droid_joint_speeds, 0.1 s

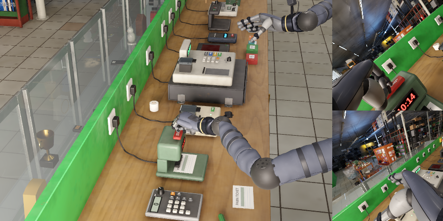R joints 0 119 38 141 61 -77 150, 464 -272 530, 82 31 -48, 45 -87 20, 96, tips 15 -12 123, 21 106 124, 4 106 125, -13 107 122, -28 104 102. L joints 67 14 -81 79 4 -40 70, 694 -90 181, 52 -27 -81, -73 37 -58, 0, tips 22 -44 81, 17 -49 125, 6 -43 74, -10 -40 66, -22 -38 60. Torso joints 814. Camera 452 1442 1143, 16 -86 -49, -98 -18 -1

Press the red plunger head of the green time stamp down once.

[-0.05, 0.01, -0.02, -0.04, -0.04, 0.04, 0.00, 0.00, 0.000, 0.000, 0.000, 0.000, 0.000, 0.000, 0.000, 0.000, 0.000, 0.000, 0.000, 0.000, 0.000, 0.000, 0.000, -0.06, -0.05, 0.01, -0.12, -0.06, 0.08, 0.02, 1.00, 0.000, 0.000, 0.000, -0.002, 0.005, -0.010, 0.000, 0.000, 0.000, 0.000, 0.000, 0.000, 0.000, 0.000, 0.000, -0.001]
